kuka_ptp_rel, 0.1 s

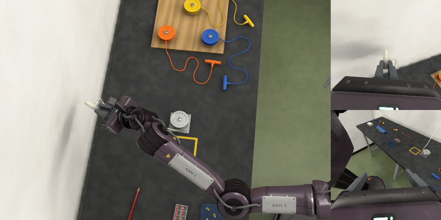R joints 63 69 -44 138 -62 32 -109, 321 -55 317, -11 77 -63, 99 17 2, 110. L joints 75 52 -34 50 -49 -36 -111, 746 593 370, 78 31 -55, 37 -93 0, 12. Torso joints 786. Camera 53 776 1854, 35 -21 -91, -61 -79 -5

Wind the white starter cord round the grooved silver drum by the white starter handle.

R: PTP_REL {A1 0.00, A2 0.03, A3 0.03, A4 0.05, A5 0.02, A6 0.01, A7 0.04}
L: PTP_REL {A1 1.52, A2 -3.12, A3 -1.46, A4 -3.46, A5 3.01, A6 1.04, A7 -2.37}
L: GRIP(0.0)
